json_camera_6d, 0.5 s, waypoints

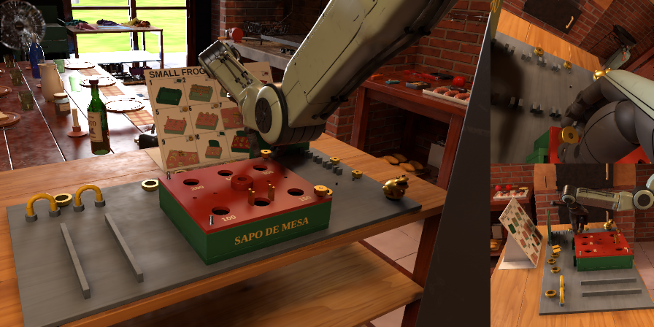R 52 -33 1115, -3 92 40, 100 -1 9, 19, tips 19 36 148, 31 74 150, 7 74 149, -13 52 68. Base. Camera 522, 3 -92 -39
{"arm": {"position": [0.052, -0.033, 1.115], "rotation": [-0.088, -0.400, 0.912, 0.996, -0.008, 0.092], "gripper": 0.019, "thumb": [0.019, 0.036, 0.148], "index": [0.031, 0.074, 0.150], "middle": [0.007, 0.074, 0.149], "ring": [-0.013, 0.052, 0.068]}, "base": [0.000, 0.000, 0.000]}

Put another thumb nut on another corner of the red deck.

{"arm": {"position": [0.052, -0.032, 1.115], "rotation": [-0.536, -0.349, 0.768, 0.844, -0.190, 0.502], "gripper": 0.024, "thumb": [0.019, 0.033, 0.148], "index": [0.031, 0.077, 0.150], "middle": [0.007, 0.077, 0.149], "ring": [-0.013, 0.052, 0.068]}, "base": [0.000, 0.000, 0.000]}
